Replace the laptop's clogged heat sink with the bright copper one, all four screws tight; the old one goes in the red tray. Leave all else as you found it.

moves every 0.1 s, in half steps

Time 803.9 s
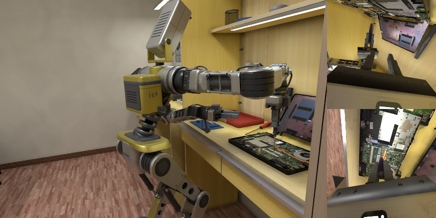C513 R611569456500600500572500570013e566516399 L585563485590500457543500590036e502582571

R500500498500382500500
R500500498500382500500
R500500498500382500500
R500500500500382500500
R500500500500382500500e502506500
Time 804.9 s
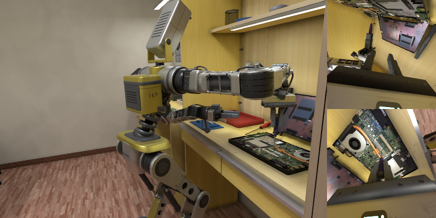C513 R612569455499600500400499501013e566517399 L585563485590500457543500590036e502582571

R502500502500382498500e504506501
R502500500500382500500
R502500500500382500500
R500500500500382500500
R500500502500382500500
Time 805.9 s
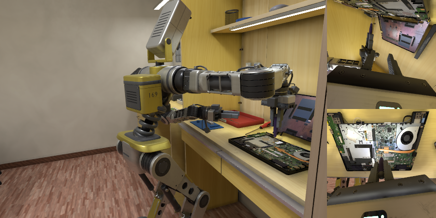C513 R612569455500600500560500420013e567517399 L584563485590500457543500590036e502582571

R500510500500476500500
hold
hold
hold
R500506500500552500500
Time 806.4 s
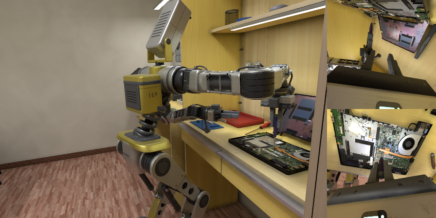C513 R612569456500600500564500423013e567517399 L584563485590500457543500590036e502582571

R502506498500602500500e500506498
R502506498500618500500
R500506498500620500500
R500506498500620500500
R500506498500620500500
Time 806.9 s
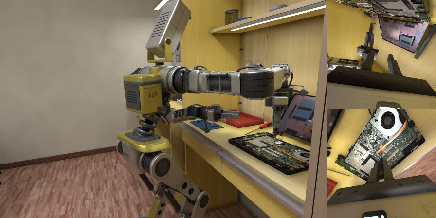C513 R612569455500600500461500408013e567517399 L584563485590500457543500590036e502582571

R500506498500620500500e498504498
R500506498500620500500
R500506500500620500500
R498506500500622500500
R498506500500622500500
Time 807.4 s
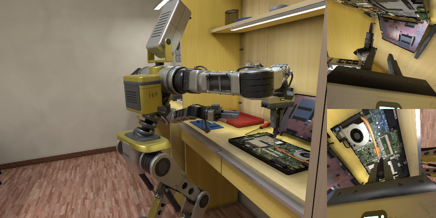C513 R612569455500600500401500484013e566517399 L584563485590500457543500590036e502582571

R500506500500620500500e498502498
R500506500500620500500
R500506500500620500500
R500506500500622500500
R500506500500622500500e498502498
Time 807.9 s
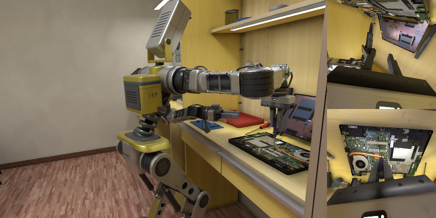C513 R611569455500600500452500588013e566516399 L584563485590500457543500590036e502582571

R500506500500620500500
R500506500500620500500
R500506500500620500500
R500506500500620500500e500506498
R500506500500622500500
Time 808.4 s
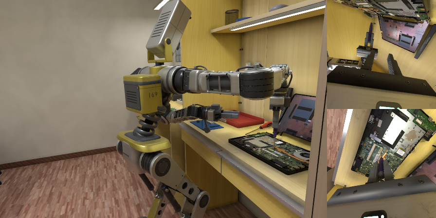C513 R611569455500600500558500581013e566517399 L584563485590500457543500590036e502582571

R502506500500622500500
R502506500500620500500
R502506500500620500500
R502506500500620500500
R502506500500612500500e504508501
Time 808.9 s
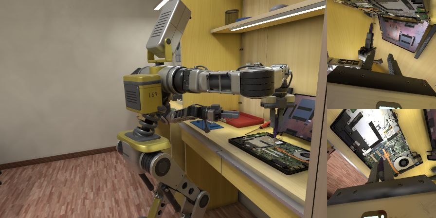C513 R612569456500600500599500484013e567516399 L584563485590500457543500590036e502582571

R500506500500572500500
hold
R500500500500506500500
R500496500500494500500
R500496500500452500500
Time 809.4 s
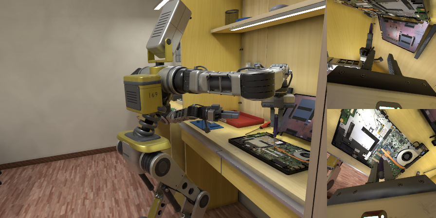C513 R612569456500600500596500471013e567517399 L585563485590500457543500590036e502582571

R500496500500408500500
R500498500500388500500
R500500500500382500500
R498502498500382500500
R498500498500382500500
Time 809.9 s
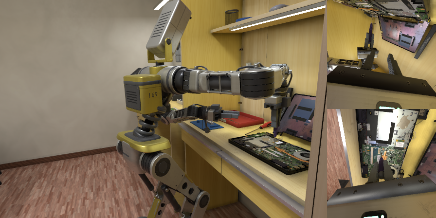C513 R611569456500600500579500561013e567516399 L585563485590500457543500590036e502582571

R498498500500382500500e502506500
R500500500500382502500
R500500500500382500500
R500500498500382500500
R500500498500382500500
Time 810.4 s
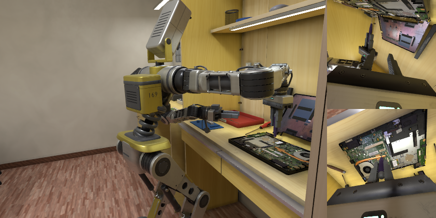C513 R611569455500600500468500595013e566517399 L584563485590500457543500590036e502582571

R500502500500382500500e500506498
R500500500500382500500
R502498500500382500500
R502500498500382500500
R500502498500382500500
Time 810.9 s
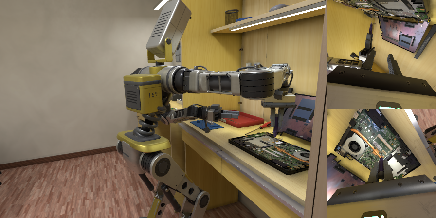C513 R612569455500600500401500512013e566517399 L585563485590500457543500590036e502582571

R500500500500382498500
R502500502500382498500e500506498
R502500500500382500500
R502500500500382500500
R500500500500382500500
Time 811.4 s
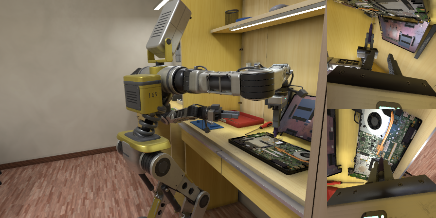C513 R612569455500600500446500416013e567517399 L585563485590500457543500590036e502582571

R500500502500382500500
R500500502500382500500e502506498
R500500500500382500500
R500498500500382500500
R500500502500390500500
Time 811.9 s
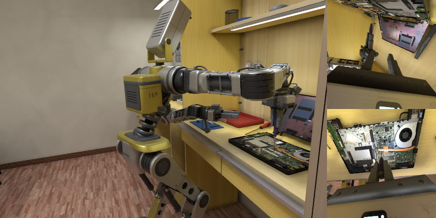C513 R612569455500600500552500414013e567517399 L585563485590500457543500590036e502582571

R500506502500432500500
R500510500500476500500
R500508500
hold
hold
R500506498500550500500
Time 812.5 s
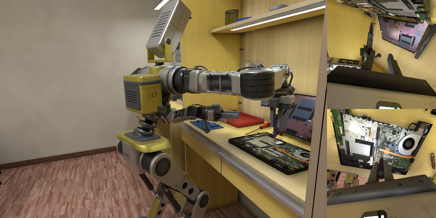C513 R612569456500600500568500427013e567517399 L584563485590500457543500590036e502582571

R500506498500600500500
R500506498500620500500e500506498
R500506498500622500500
R500506498500620500500
R500506498500620500500
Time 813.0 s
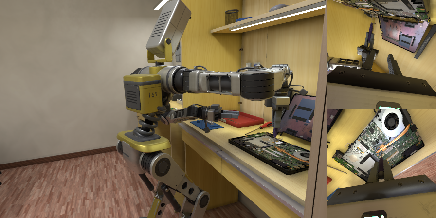C513 R612569455500600500472500404013e567517399 L584563485590500457543500590036e502582571

R500506498500620500500
R500506498500620500500
R500506498500622500500e498504498
R498506498500622500500
R498506500500620500500
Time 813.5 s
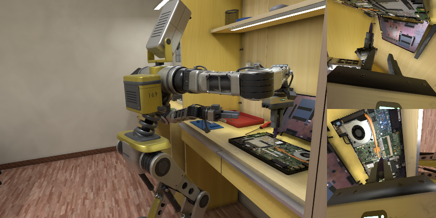C513 R612569455500600500401500484013e566517399 L584563485590500457543500590036e502582571

R500506500500620500500
R500506500500620500500e502504500
R500506500500620500500
R500506500500622500500
R500506500500622500500
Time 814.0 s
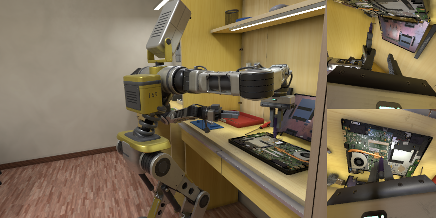C513 R611569455500600500443500582013e566517399 L584563485590500457543500590036e502582571

R500506500500620500500
R500506500500620500500e500504498
R500506500500620500500
R500506500500620500500
R500506500500622500500
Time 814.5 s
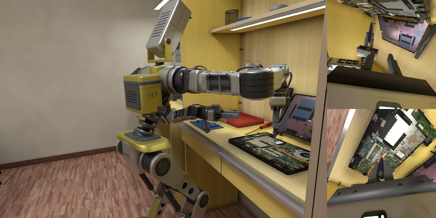C513 R611569455500600500549500587013e566517399 L584563485590500457543500590036e502582570

R502506500500622500500
R502506500500620500500e504506501
R502506500500620500500
R502506500500622500500
R502506498500614500500
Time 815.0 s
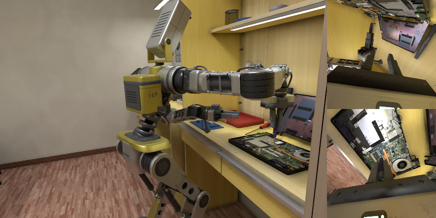C513 R612570456500600500600500493013e567517399 L584563485590500457543500590036e502582571

R500506498500570500500
R500504498500526500500
R500500500
R500496500500494500500
R500494500500452500500
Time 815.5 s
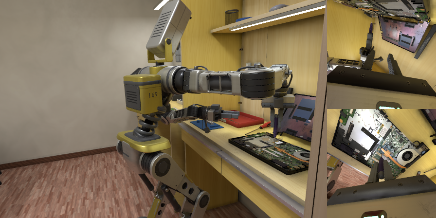C513 R612569456500600500593500464013e567517399 L585563485590500457543500590036e502582571

R500496500500408500500
R500500500500386500500e498502498
R498500500500382500500
R498500498500382500500
R500500498500382500500e498504498
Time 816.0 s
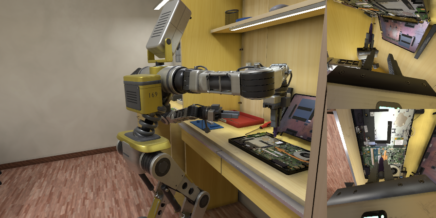C513 R611569455500600500579500562013e567517399 L584563485590500457543500590036e502582571

R500500500500382500500
R500500500500382500500
R498500498500382502500
R500500498500382500500
R500500500500382500500e500506498
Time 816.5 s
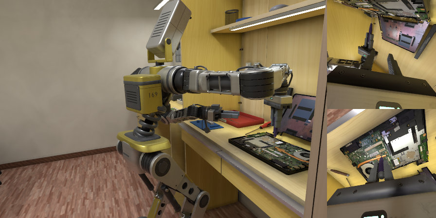C513 R611569455500600500490500599013e566517399 L585563485590500457543500590036e502582571

R500500500500382500500
R502500500500382500500
R500500498500382500500
R500500500500382500500
R502500500500382500500e504504501
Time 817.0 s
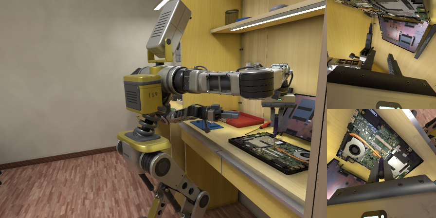C513 R611569455500600500403500523013e566517399 L584563485590500457543500590036e502582571

R502500500500382500500
R502500500500382498500
R500500500500382498500
R500500500500382500500
R502500500500382500500e502506498
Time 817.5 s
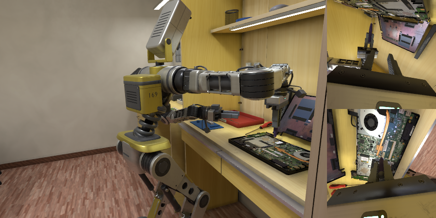C513 R612569455500600500437500422013e566517399 L584563485590500457543500590036e502582571

R500500502500382500500
R500500502500382500500
R500500500500382500500
R500500500500382500500
R500500500500390500500e500504498
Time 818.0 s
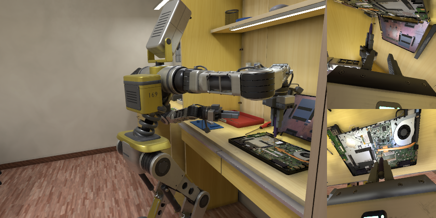C513 R612569455500600500543500410013e567517399 L585563485590500457543500590036e502582571

R500506502500432500500
R500510500
R500508500500496500500
hold
hold
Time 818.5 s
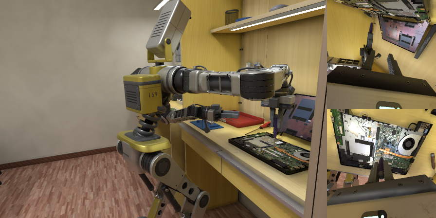C513 R612570456500600500568500427013e567518399 L584563485590500457543500590036e502582571

R500508500500552500500
R500508498500602500500
R500508498500618500500
R500508498500620500500e498502498
R500508498500620500500e500506500
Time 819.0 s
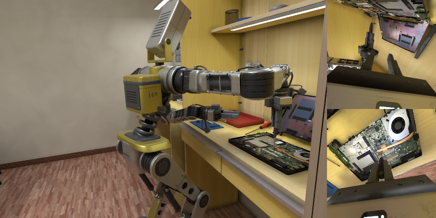C513 R612570455500600500494500400013e567517399 L584563485590500457543500590036e502582571

R500508498500620500500
R500508498500620500500
R500508500500620500500
R500508500500622500500
R500508500500622500500e498502498
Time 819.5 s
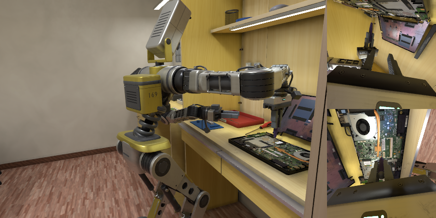C513 R612570455500600500412500452013e567517399 L584563485590500457543500590036e502582571

R500508500500620500500e498506498
R500508500500620500500
R500508500500620500500
R500508500500620500500
R500508500500620500500
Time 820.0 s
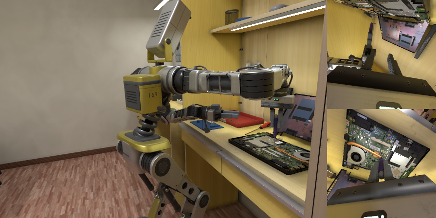C513 R611570455500600500426500567013e567517399 L584563485590500457543500590036e502582571

R500508500500622498500e498504498
R500508500500622498500
R500508500500620500500
R500508500500620500500
R500508500500622500500
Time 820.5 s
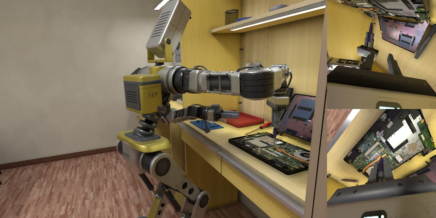C513 R611570456500600500528500596013e567517399 L584563485590500457543500590036e502582571

R502508500500622500500e500502498
R502508500502622500500e500506500
R502508500502622500500
R502508500500620500500
R502508500500620500500
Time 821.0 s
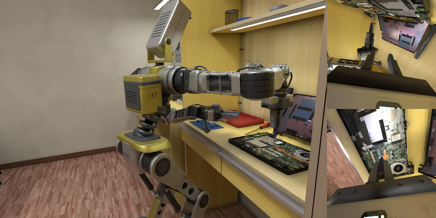C513 R612570456500600500599500517013e567517399 L584563485590500457543500590036e502582571

R500508498500614500500
R500508498502572500500
R500508500500528500500
R500508500
R500508500500502500500
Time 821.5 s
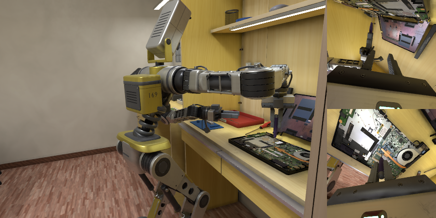C513 R612570456500600499593500463013e567517399 L584563485590500457543500590036e502582571

hold
R500506500
R500502500
R500496500500492500500
R500494500500452500500e500506498
R500496500500408500500
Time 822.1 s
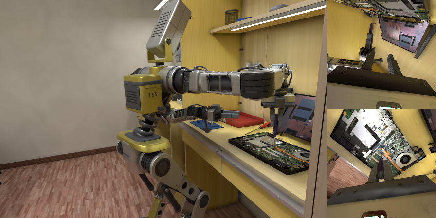C513 R612569456500600500599500488013e567517399 L584563485590500457543500590036e502582571

R500500500500386500500
R498502500500382500500
R498500500500382500500
R498500498500382502500e500506498
R500500498500382502500
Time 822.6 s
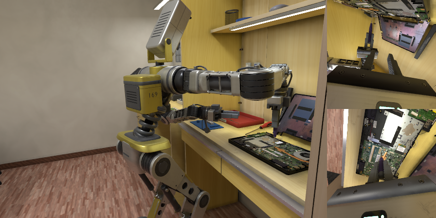C513 R611569455500600500554500584013e567517399 L585563485590500457543500590036e502582571

R502500500500382500500
R500500500500382500500
R498500498500382500500
R500500498500382500500e498502498
R500500500500390500500
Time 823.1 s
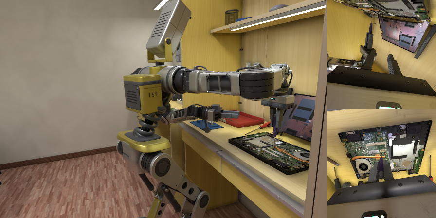C513 R611569455500600500448500585013e566517399 L584563485590500457543500590036e502582571

R502506500500432500500
R500512500500486500500
R500508500500546500500
R500506500500594500500
R500508500500616500500e500506498
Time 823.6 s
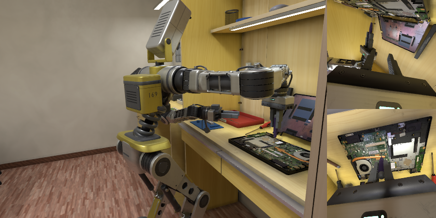C513 R611570455500600500473500596013e566517399 L584563485590500457543500590036e502582571

R500508500500620500500
R500508500500620500500
R500508500500622500500
R500508500500622500500
R502508500500620500500e500504498
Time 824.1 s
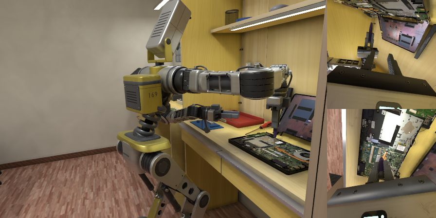C513 R611570456500600500575500566013e567517399 L584563485590500457543500590036e502582571

R502508500500620500500e502506500
R502508500500622500500
R502508500500622500500
R502508500500612500500
R500508500500572500500
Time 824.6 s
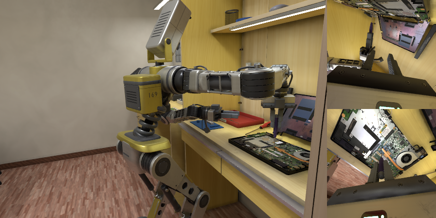C513 R612570456499600500595500468013e567517399 L584563485590500457543500590036e502582571

hold
hold
hold
R500502500
R500496500500494500500
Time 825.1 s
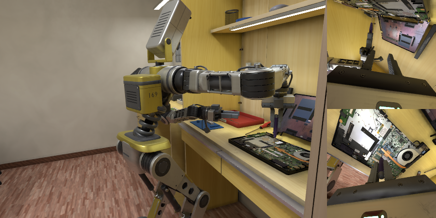C513 R612570456500600500593500464013e567517399 L585563485590500457543500590036e502582571

R500494500500452500500
R500496500500408500500e498502498
R498500500500388500500
R498500500500382500500
R500500500500382500500e500504498
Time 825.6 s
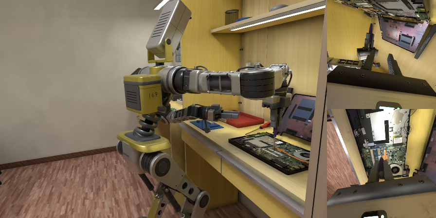C513 R611569456500600500585500552013e567517399 L584563485590500457543500590036e502582571

R500500498500382500500
R500500498500382500500
R498500500500382500500
R500500500500382500500
R500500498500382500500e502506500
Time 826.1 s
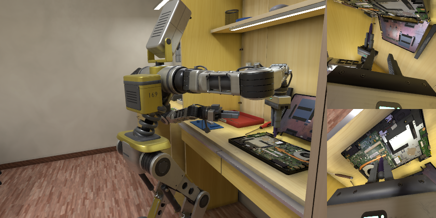C513 R611569455500600500490500599013e566517399 L584563485590500457543500590036e502582571

R500500498500382500500
R500500498500382500500
R500500500498382500500
R502500500500382500500
R502500500500382500500e504504501
